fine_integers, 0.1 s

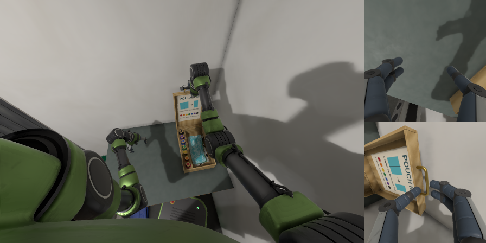R 748 100 467, 68 29 -68, 62 27 74, 18, tips 0 -17 144, 12 17 146, -12 18 146. L 406 407 167, 0 0 -100, 73 -68 0, 89, tips 0 53 146, 12 -53 147, -12 -52 147. Base. Camera 105 18 1016, 56 12 -82, 22 -98 0
74784,9984,46729,13964,21086,9233,1802,0,-1742,14449,1152,1716,14606,-1152,1824,14584,40587,40656,16711,28789,12493,-2,8881,0,5343,14579,1151,-5264,14675,-1151,-5231,14689,0,0,0

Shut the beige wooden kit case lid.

76081,10415,46074,14213,21463,8749,1426,0,-1668,14416,1151,1648,14592,-1152,1781,14573,40599,40661,16703,28789,12493,-20,8938,0,5370,14576,1152,-5299,14672,-1152,-5266,14686,16,8,0
